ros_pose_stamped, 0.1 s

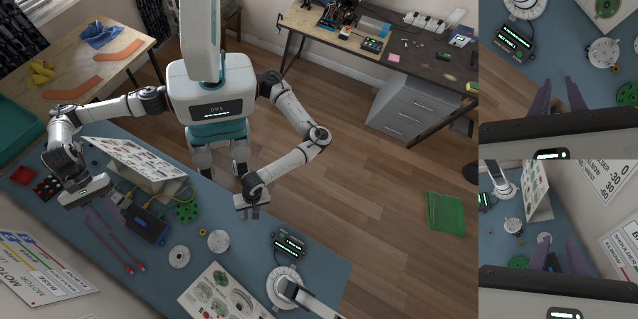R 496 -394 374, 63 21 -75, 32 -95 0, 36. L 521 67 189, 21 0 -98, 5 -100 1, 32. Base. Camera 673 -27 1100, -41 10 -91, 20 98 1
right_pose: {position: {x: 0.4963, y: -0.3939, z: 0.3742}, orientation: {x: -0.923, y: -0.149, z: -0.350, w: 0.057}}
right_gripper: {position: 0.0359}
left_pose: {position: {x: 0.5209, y: 0.0670, z: 0.1892}, orientation: {x: 0.994, y: 0.024, z: 0.104, w: 0.002}}
left_gripper: {position: 0.0319}
base: {forward: 0.0000, left: 0.0000, turn_left: 0.000}

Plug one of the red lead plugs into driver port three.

right_pose: {position: {x: 0.4959, y: -0.3941, z: 0.3743}, orientation: {x: -0.923, y: -0.149, z: -0.351, w: 0.057}}
left_pose: {position: {x: 0.5207, y: 0.0669, z: 0.1894}, orientation: {x: 0.994, y: 0.024, z: 0.104, w: 0.001}}
base: {forward: 0.0000, left: 0.0000, turn_left: 0.100}
